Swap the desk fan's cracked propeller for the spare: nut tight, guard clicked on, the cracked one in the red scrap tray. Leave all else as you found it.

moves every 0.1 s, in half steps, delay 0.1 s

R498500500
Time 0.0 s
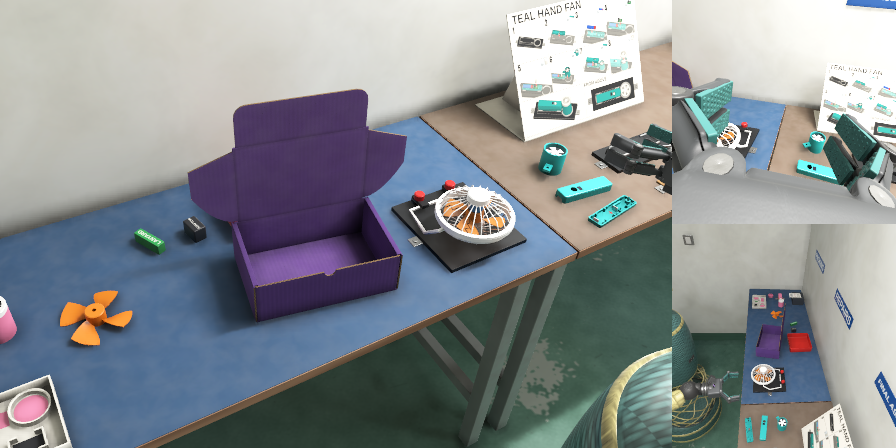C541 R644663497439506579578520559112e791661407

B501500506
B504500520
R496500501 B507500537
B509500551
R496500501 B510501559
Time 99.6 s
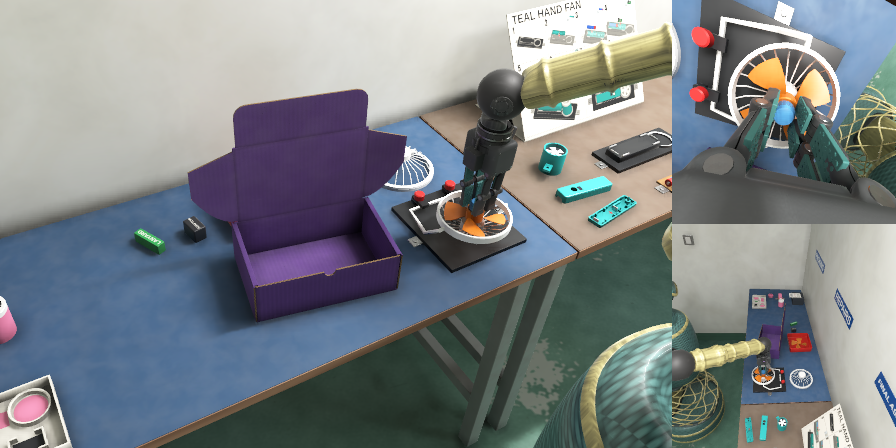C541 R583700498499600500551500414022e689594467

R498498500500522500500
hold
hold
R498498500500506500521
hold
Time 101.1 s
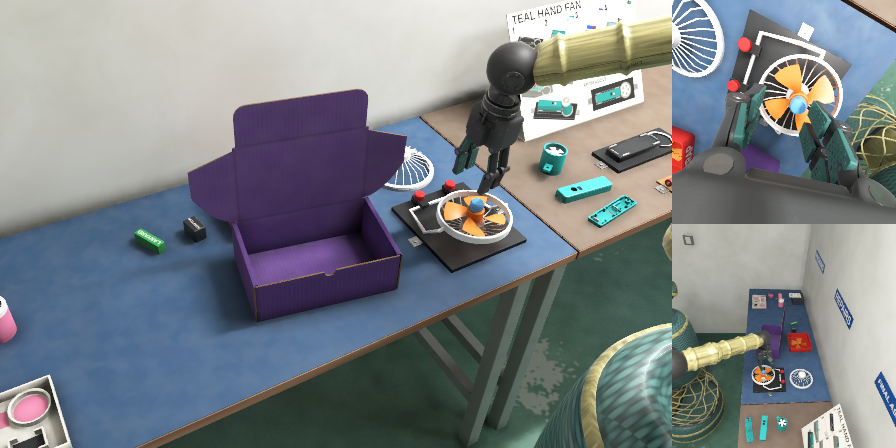C541 R580685504490599511567515427057e694592463

R466474578543414510514
R463492582548416505500
R461508579553420502515
R462522577558422497500
R462534575561426493505
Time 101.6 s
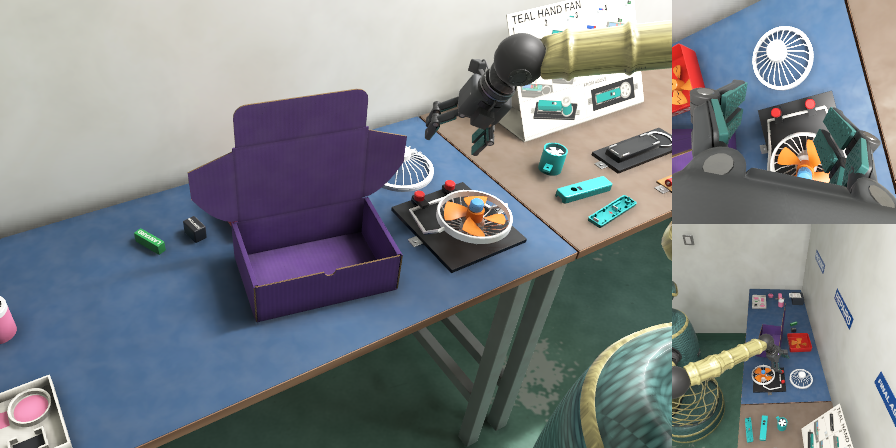C541 R570681526466587536594533508093e701602471

R459546571562430490500
R461550563560440487500
R467544548550456489500
R475532529534470493500
R487518511515486497500
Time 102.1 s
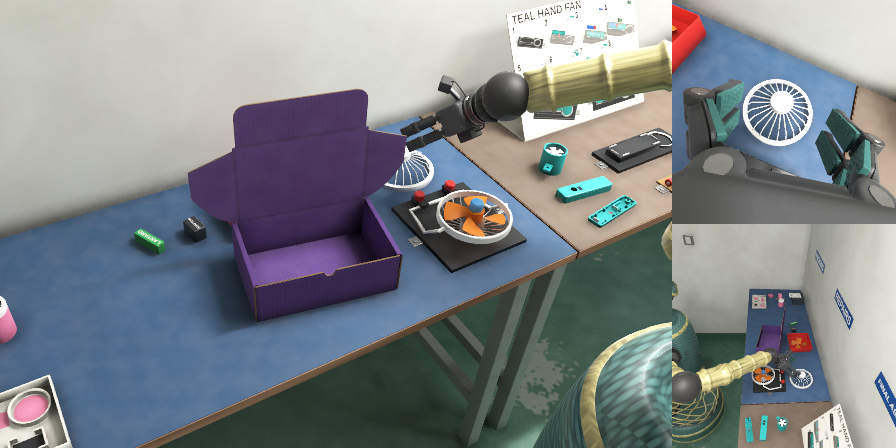C541 R560692543450568553574503567095e697610478

hold
R498502498502500500500
hold
hold
R489514512500500500486
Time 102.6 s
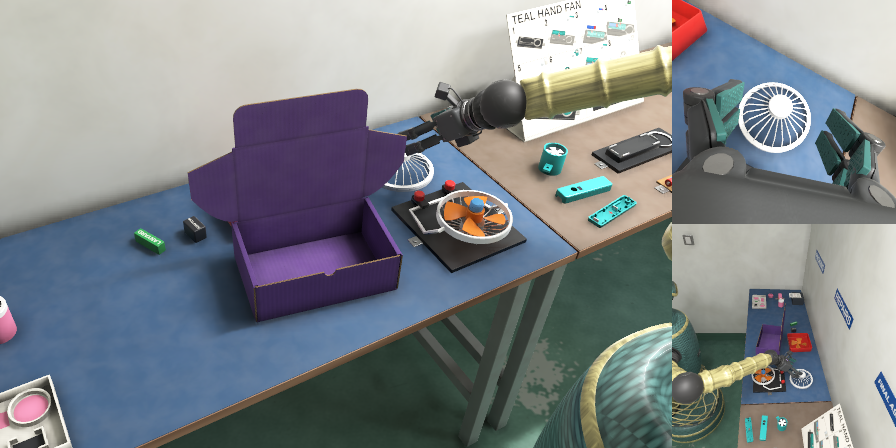C541 R559694544448566554572500569095e696611480

R476528523500500500470
R469538530
R471540530500500500476
R473534529
R476528523
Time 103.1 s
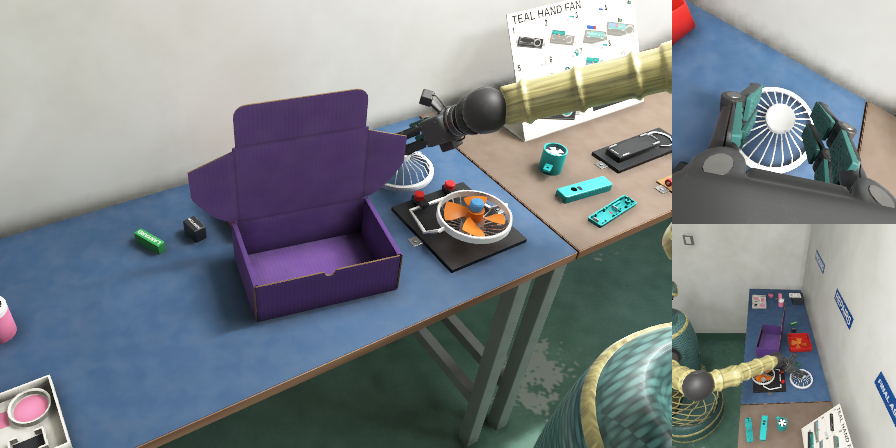C541 R553702550448566554572500570061e688615485

R484518515
R492510508
R497504503
hold
hold
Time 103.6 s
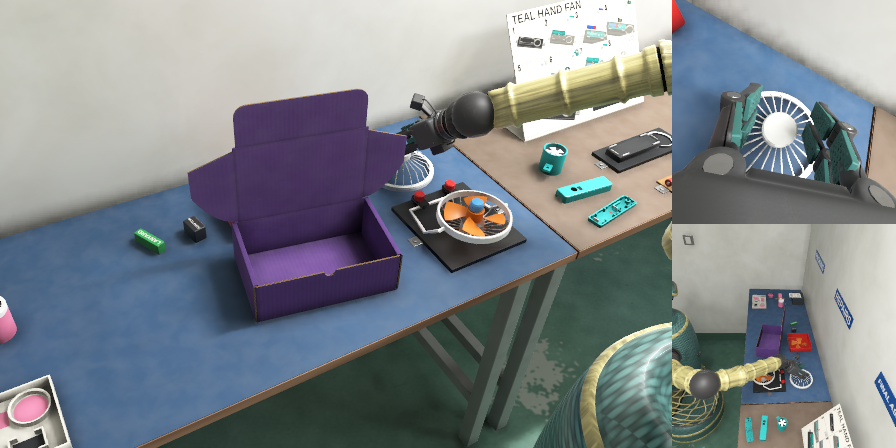C541 R550706554448566554572500570061e683618487

R498498500500500500460
R498498500500500500460
R500500498500500500460
R500500498500500500460
R500500500500500500490
R498500500500500500490
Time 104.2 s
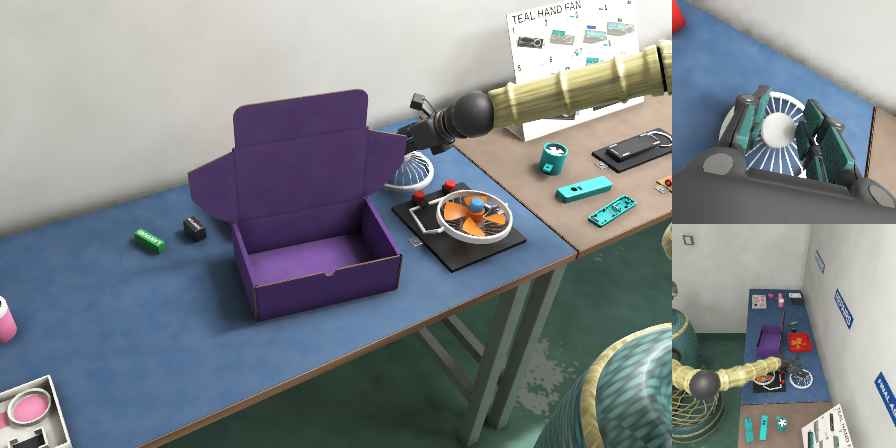C541 R549706554448566554572500570042e683618487

R500500500500500500490
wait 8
R503472497
R507442487500498500500
R521426460500496500500
R538428433500494500500
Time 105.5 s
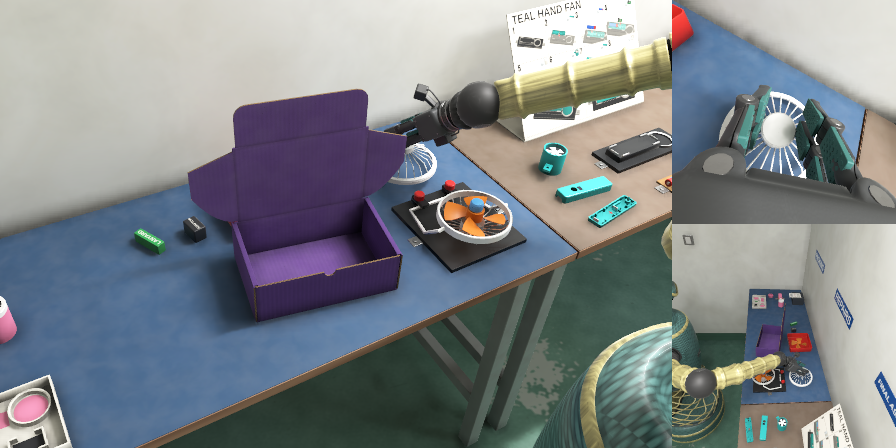C541 R551698551447566554571500570042e685615485

R550436417500492500500
R551444411498490500500
R552452405498488500500e589490453
R553458403498490500500e588498455
R555464402498490500500
